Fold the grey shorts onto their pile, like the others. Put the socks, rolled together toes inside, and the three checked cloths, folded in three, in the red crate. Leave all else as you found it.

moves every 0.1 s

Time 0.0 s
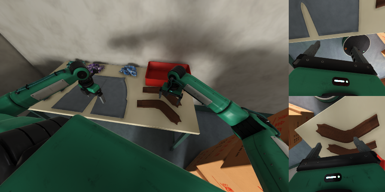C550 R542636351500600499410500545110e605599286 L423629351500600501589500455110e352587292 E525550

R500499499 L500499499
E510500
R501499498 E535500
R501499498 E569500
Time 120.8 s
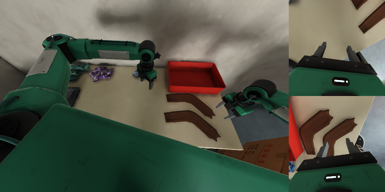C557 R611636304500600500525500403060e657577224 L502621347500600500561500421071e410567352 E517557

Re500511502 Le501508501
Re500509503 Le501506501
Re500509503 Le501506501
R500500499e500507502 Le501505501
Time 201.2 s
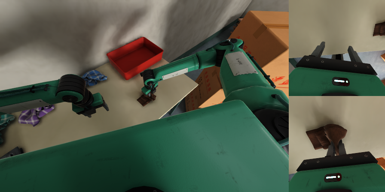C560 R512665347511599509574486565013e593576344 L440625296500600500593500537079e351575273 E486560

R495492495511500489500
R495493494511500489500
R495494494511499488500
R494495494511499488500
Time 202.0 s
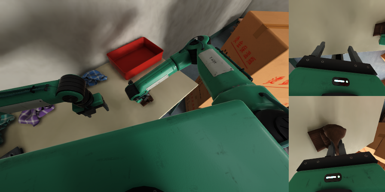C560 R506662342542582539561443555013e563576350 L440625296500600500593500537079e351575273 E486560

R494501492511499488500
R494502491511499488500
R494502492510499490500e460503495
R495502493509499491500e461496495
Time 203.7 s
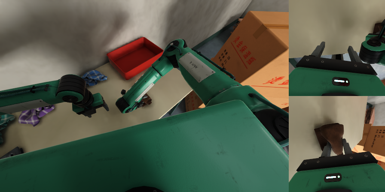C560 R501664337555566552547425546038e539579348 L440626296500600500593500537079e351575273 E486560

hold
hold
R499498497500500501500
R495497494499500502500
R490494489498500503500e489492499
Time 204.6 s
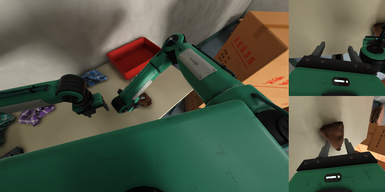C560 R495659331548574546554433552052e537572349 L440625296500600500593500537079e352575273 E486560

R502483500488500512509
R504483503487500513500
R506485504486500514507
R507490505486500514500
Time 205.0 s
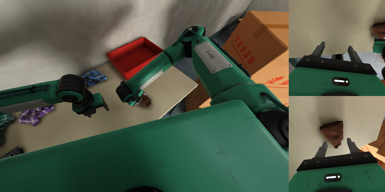C560 R496652332532590530565456562068e555566352 L440625296500600500593500537079e351575273 E486560

R508495507487500513506
R511499509487500513500
R514500512487501513505
R515500513488501512500
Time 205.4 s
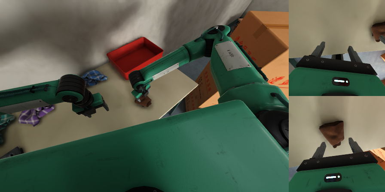C560 R500651336513598512571483568079e578566350 L440625296500600500593500537079e351575273 E486560

R514500512490500510500
R510500509493500508500
R507500506496500505500
R504500502498500502500
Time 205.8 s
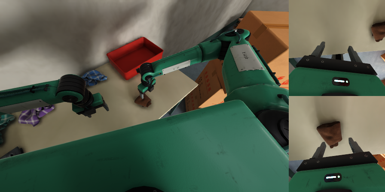C560 R505651340500600501573499569079e592567346 L440625296500600500593500537079e351575273 E486560

hold
hold
R500499499
hold
R500501499499500501500
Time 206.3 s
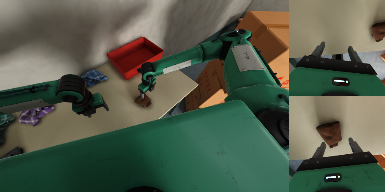C560 R505651340500600500573500569079e593567345 L440625296500600500593500537079e351575273 E486560

R499505499497499502500
R499512499495499505500
R498519499492498509500
R499524499491498509500e512517493
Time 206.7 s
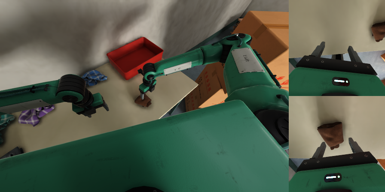C560 R504657340492599492571511570079e596572344 L440625296500600500593500537079e351575273 E486560

R500526499493499507500e505516495
R500526499496499504500e501515497
R500526498498500502500
R500521499
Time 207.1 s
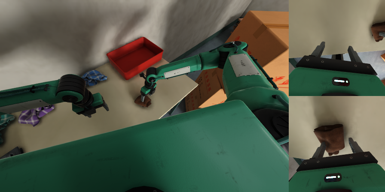C560 R504668340485598485569521569079e597578342 L440625296500600500593500537079e351575273 E486560

R500514499500500501500
R500508499
hold
hold
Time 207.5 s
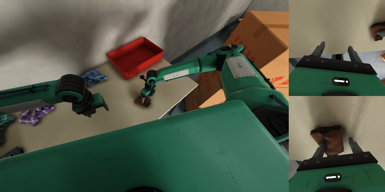C560 R504672340485598485569522569079e596581342 L440625296500600500593500537079e351575273 E486560

hold
R499502498500500500487
R497502496499500500474
R496501494499500501500
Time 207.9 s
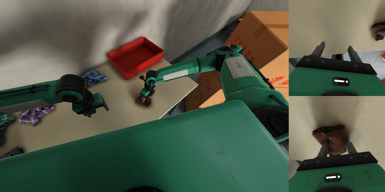C560 R503672339484597484569523569053e596581342 L440625296500600500593500537079e351575273 E486560

R497500496500500501483
R497501496
R497502495500500500490
R497502495500500500490
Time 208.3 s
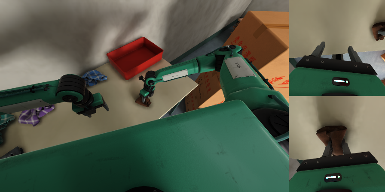C560 R501672338483597483568524569031e595581342 L440625296500600500593500537079e351575273 E486560

R497503495500500500490
R497503495500500500490
R497503495500500500490
R497503494500500500490
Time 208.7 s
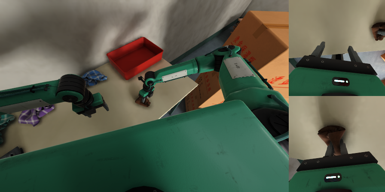C560 R500672337482597483568525569020e594582342 L440625296500600500593500537079e351575273 E486560

R497504494500500500490
R498504495499500500490
R499503496499500499491
R500504497500500499491
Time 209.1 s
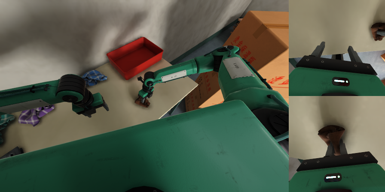C560 R499671336483597482568525569018e594582342 L440625296500600500593500537079e351575273 E486560

R500504498500500500491
R501504498500500500500
hold
R501502497
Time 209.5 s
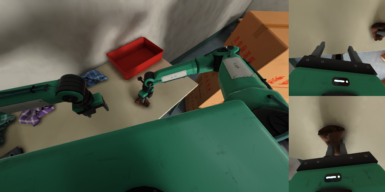C560 R499672336482597483568525569018e594582342 L440625296500600500593500537079e351575273 E486560

R501498498
R500492498
R500481498
R501471499e503482503
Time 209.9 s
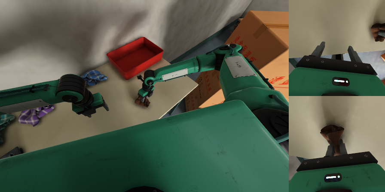C560 R499666335483597483568525569017e595580342 L440625296500600500593500537079e351575273 E486560

R501463500
R500460501500501499500
R499460504501502499500
R497460509501502499500
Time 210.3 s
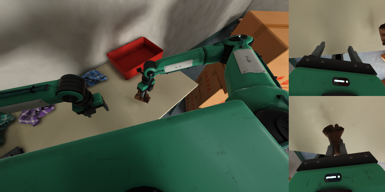C560 R499649337483597484570523568017e597571343 L440625296500600500593500537079e351575273 E486560

R496461514501503498500
R495463517501503498500
R494468519501502499500e493480504
R495474517501501499500
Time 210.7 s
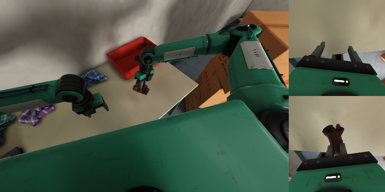C560 R496634345485598486572521566017e595562345 L440625296500600500593500537079e351574273 E486560

R496481512501501499500
R498489507
R499495502
hold
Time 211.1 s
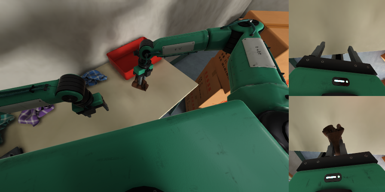C560 R495630347486598487573520566017e594559345 L440625296500600500593500537079e351574273 E486560

hold
hold
hold
hold
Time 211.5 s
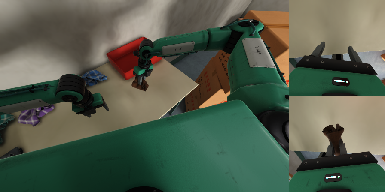C560 R495630347486598487573520566017e594559345 L440625296500600500593500537079e351574273 E486560

hold
R501499499
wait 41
B501500502
B502499504
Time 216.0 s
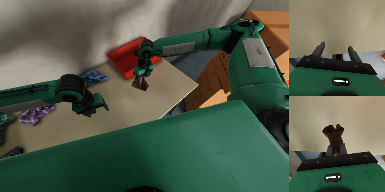C560 R495630347486598487573520566017e594559345 L440625296500600500593500537079e351574273 E486560

B503497506
B504496508
B505496510
B505495512
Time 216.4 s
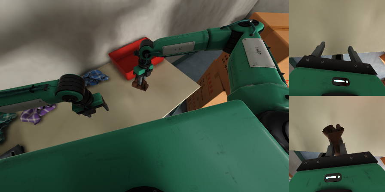C560 R495630347486598487573520566017e594559345 L440625296500600500593500537079e351574273 E486560

B506495513
B507494515
B508494516
B508493517
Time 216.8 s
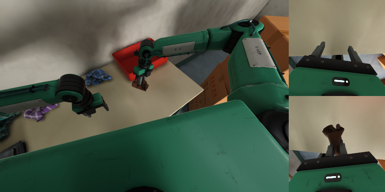C560 R495630347486598487573520566017e594559344 L440625296500600500593500537079e351574273 E486560

B508493517
B508493517
B508494516
B507494516
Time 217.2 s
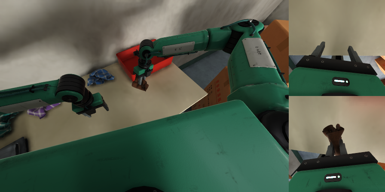C560 R495630347486598487573520565017e594559344 L440625296500600500593500537079e351574273 E486560

B507494516
B507494515
B506495513
B505495511
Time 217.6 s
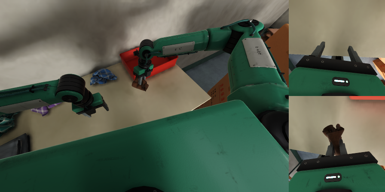C560 R495630347486598487573520565017e594559345 L440625296500600500593500537079e351574272 E486560

B504496509
B504497507
B503498505
B501499503
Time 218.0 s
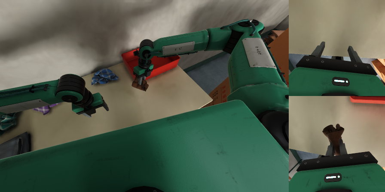C560 R495630347486598487573520565017e594559345 L440625296500600500593500537079e351574273 E486560

B500499502
B501499502
B502498504
B503497507
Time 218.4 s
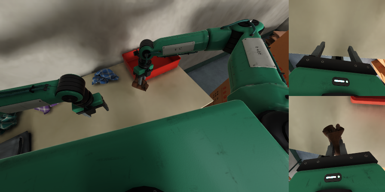C560 R495630347486598487573520565017e594559345 L440625296500600500593500537079e351574273 E486560

B505496510
B506496512
B506495513
B507494514
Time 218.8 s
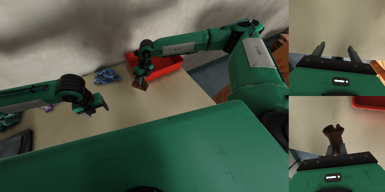C560 R496630347486598487573520565017e594559344 L440625296500600500593500537079e351574273 E486560

B507493516
B508493517
B508494517
B508494516
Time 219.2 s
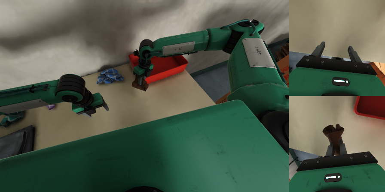C560 R495630347486598487573520565017e594559345 L440625296500600500593500537079e351574273 E486560

B507494516
B507494515
R501499499 B506495513
B505495511
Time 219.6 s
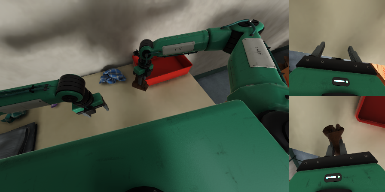C560 R495630347486598487573520565017e594559345 L440625296500600500593500537079e351574273 E486560

B504496509
B503497507
B502498505
hold
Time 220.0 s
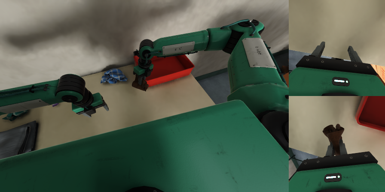C560 R495630347486598487573520565017e594559345 L440625296500600500593500537079e351574273 E486560

hold
hold
hold
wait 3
R504499502500500500500
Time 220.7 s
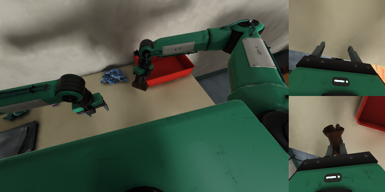C560 R495630347486598487573520565017e594559345 L440625296500600500593500537079e351574273 E486560

R508499505500501500500
R514499511500503500500
R520499516500504500500
R526499521500505501500
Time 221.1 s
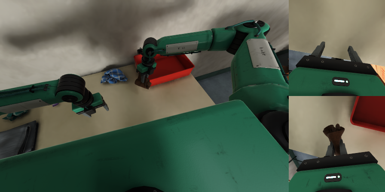C560 R501630352485598487576519562017e599559343 L440625296500600500593500537079e351574273 E486560

R528499524500506501500
R529499525501506500500
R529499525501506500500
R529499525500507500500
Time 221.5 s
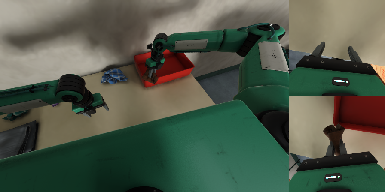C560 R514630363484598489581520555017e609559338 L440625296500600500593500537079e351574273 E486560

R529499525500507500500e516496491
R529499525500507500500e513496492
R529498525500507500500
R529499524500507500500
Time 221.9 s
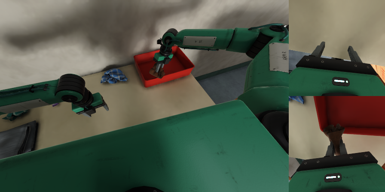C560 R526630374482598490587520546017e615558334 L440625296500600500593500537079e351574273 E486560

R528499525501506500500
R528500525501507500500
R528499525500507500500
R528499524500506500500
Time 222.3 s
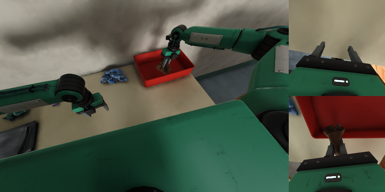C560 R539630385481598492591520537017e620559331 L440625296500600500593500537079e351574273 E486560

R528499525500506499500
R531501527
R533503530
R535505531
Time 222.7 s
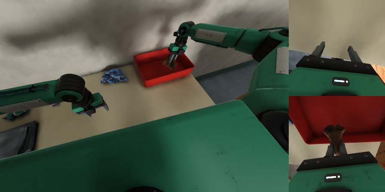C560 R553630397481598493592520533017e621560330 L440625296500600500593500537079e351574273 E486560

R534507530e494502504
R530509527
R525511522
R515514514
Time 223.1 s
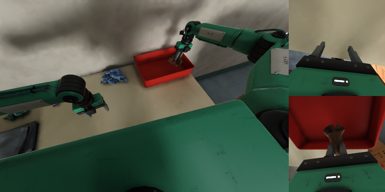C560 R566636409481598493592520533017e618563331 L440626296500600500593500537079e351575272 E486560

R507516507
R503523501
R501531498
R499535498
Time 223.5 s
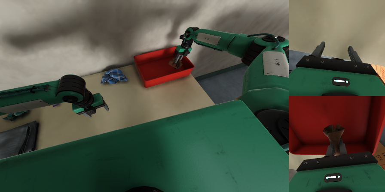C560 R568644411482598493592520533017e616567333 L440626296500600500593500537079e351575272 E486560

R499533499
R500524499
R499514499
R499506498
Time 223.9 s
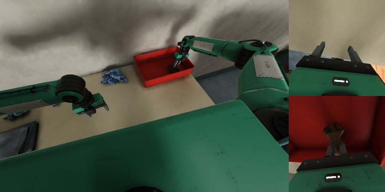C560 R568658411482598493592520533017e614573333 L440626296500600500593500537079e351575272 E486560

hold
hold
R500498499
hold
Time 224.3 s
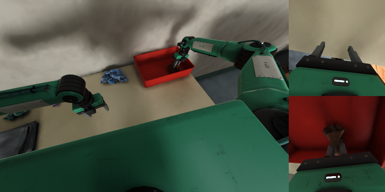C560 R568658411482598494592519533017e614573333 L440626296500600500593500537079e351575272 E486560

hold
R499498499
hold
R499498499
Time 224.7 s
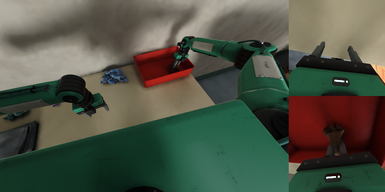C560 R568658411482598494592519533017e614573334 L440626296500600500593500537079e351575272 E486560

hold
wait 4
R500502499
R500507498
R499513498
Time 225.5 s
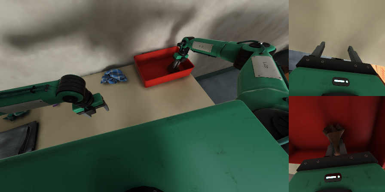C560 R568659411482598494592519533017e613574334 L440626296500600500593500537079e351575272 E486560

R499517499
R499519499
R500519499500501501500
R500515498
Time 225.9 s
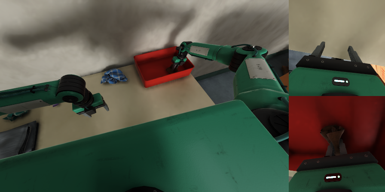C560 R568668411481598494592520533017e611578334 L440626296500600500593500537079e351575272 E486560

R500509498500501500500
R500505498
hold
hold
